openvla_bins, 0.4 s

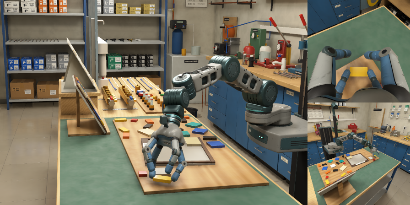R 23 216 1336, -21 88 -43, -51 28 81, 74, tips 0 -41 156, 35 0 155, 0 51 158, -52 0 158. Base. Camera 563, 1 -98 -22

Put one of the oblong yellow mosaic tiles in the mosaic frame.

155 102 162 128 107 124 106 128 127 128 130 128 128 128 127 128 128 128 128 128 128 128
